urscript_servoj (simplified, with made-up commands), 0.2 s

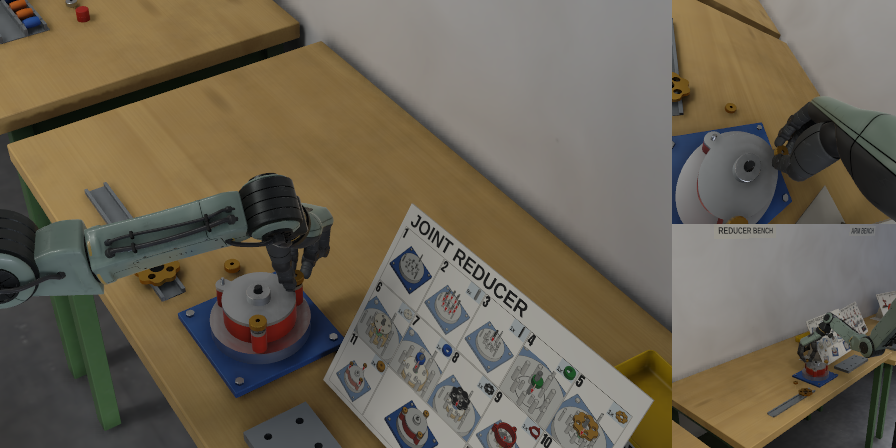R joints -18 29 73 32 -84 -62, 625 296 913, 1 -1 -100, 15 99 -1, 12, tips 20 40 148, 30 71 150, 6 71 150, -14 51 67. Torso joints 730. Base. Camera 845 -796 1975, -11 75 -66, 99 14 0
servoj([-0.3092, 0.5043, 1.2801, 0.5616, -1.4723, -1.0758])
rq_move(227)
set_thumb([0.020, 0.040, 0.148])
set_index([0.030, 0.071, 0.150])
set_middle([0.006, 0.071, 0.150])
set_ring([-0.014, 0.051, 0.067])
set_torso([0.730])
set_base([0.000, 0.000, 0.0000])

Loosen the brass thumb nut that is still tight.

servoj([-0.2976, 0.6286, 1.0636, 0.6344, -1.5797, -1.3810])
rq_move(254)
set_thumb([0.018, 0.077, 0.131])
set_index([0.027, 0.053, 0.142])
set_middle([0.007, 0.055, 0.142])
set_ring([-0.014, 0.051, 0.068])
set_base([0.000, 0.000, -0.0004])
